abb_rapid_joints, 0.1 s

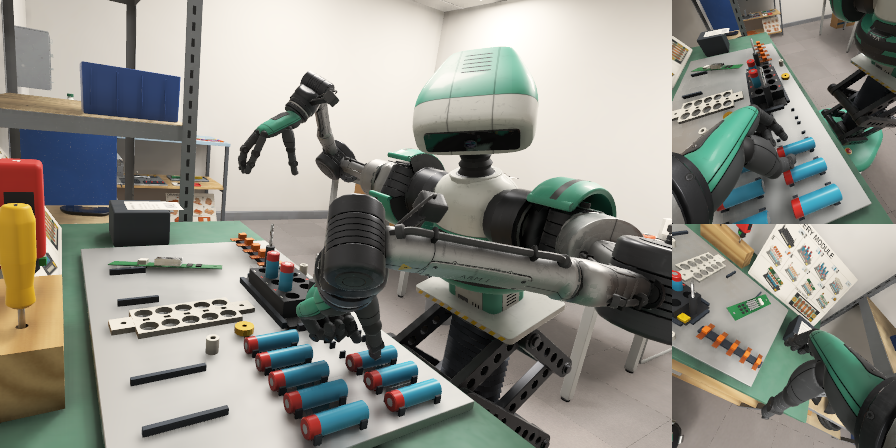R joints 130 89 -69 129 -86 95 -140, 421 -308 185, 0 0 -100, 100 0 0, 96, tips 15 -12 123, 21 106 124, 4 106 125, -13 107 122, -28 104 102. L joints 112 49 -89 74 136 -100 -48, 509 213 49, -49 3 -87, -1 100 4, 13, tips 15 -27 124, 15 -67 125, 6 -43 74, -10 -40 66, -21 -39 60. Torso joints 120. Base. Camera 821 587 313, -54 -81 -24, -84 52 13
T_ROB_R: MoveAbsJ [129.8,88.6,-68.9,128.8,-85.9,95.3,-139.5], vmax, fine, tool0;
T_ROB_R: g_MoveTo 96.0;
T_ROB_R: Set_thumb [15.0,-12.0,123.1];
T_ROB_R: Set_index [21.1,105.6,124.2];
T_ROB_R: Set_middle [4.0,106.3,125.3];
T_ROB_R: Set_ring [-12.5,106.7,121.6];
T_ROB_R: Set_little [-28.1,104.4,102.2];
T_ROB_L: MoveAbsJ [111.6,49.0,-88.9,73.8,135.5,-99.9,-48.2], vmax, fine, tool0;
T_ROB_L: g_MoveTo 13.1;
T_ROB_L: Set_thumb [14.8,-27.1,124.0];
T_ROB_L: Set_index [15.3,-67.1,125.1];
T_ROB_L: Set_middle [6.1,-43.2,74.1];
T_ROB_L: Set_ring [-9.7,-40.3,66.4];
T_ROB_L: Set_little [-21.0,-39.0,59.5];
Set_torso [120.4];
Set_base [0.0,0.0,0.0];

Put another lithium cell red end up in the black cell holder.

T_ROB_R: Set_thumb [14.9,-12.0,123.1];
T_ROB_L: MoveAbsJ [111.1,48.9,-89.0,73.7,135.2,-99.6,-48.5], vmax, fine, tool0;
T_ROB_L: g_MoveTo 12.6;
T_ROB_L: Set_thumb [15.1,-27.2,124.0];
T_ROB_L: Set_index [15.1,-66.8,125.0];
T_ROB_L: Set_middle [6.0,-43.3,74.4];
T_ROB_L: Set_ring [-9.8,-40.5,65.9];
T_ROB_L: Set_little [-21.2,-39.1,59.4];
